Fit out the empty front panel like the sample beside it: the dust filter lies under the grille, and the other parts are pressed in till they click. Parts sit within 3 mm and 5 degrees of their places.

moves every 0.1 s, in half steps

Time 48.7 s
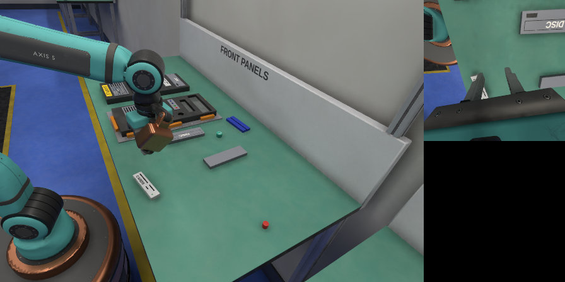C537 R466620384500600501578499563046

R492522361497492501500
R492530391
R496528425496496498500
R497518460
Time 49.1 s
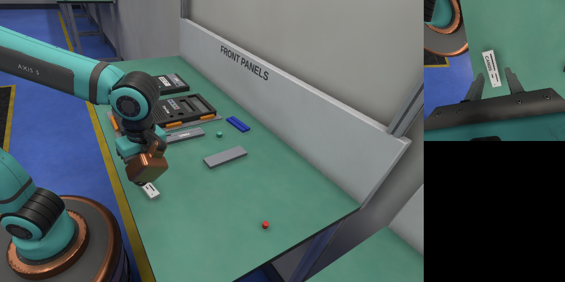C537 R465625366500600501576499565046

hold
hold
hold
R498516499
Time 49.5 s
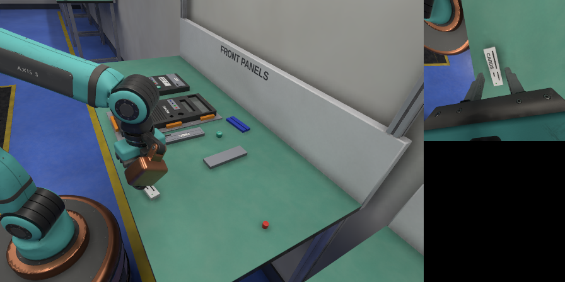C537 R465626365500600500576500566046

R498532499
R498534499
R497524501
hold
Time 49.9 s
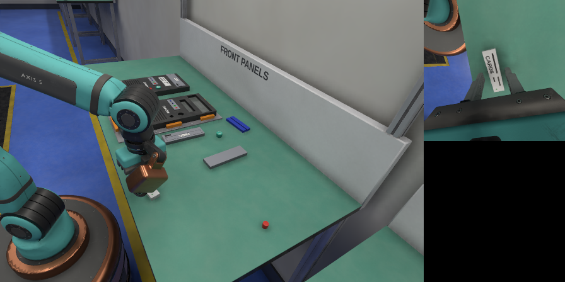C537 R465632365500600500576500566046

R500502500
hold
R498498499500500500460
R498498499500500500460
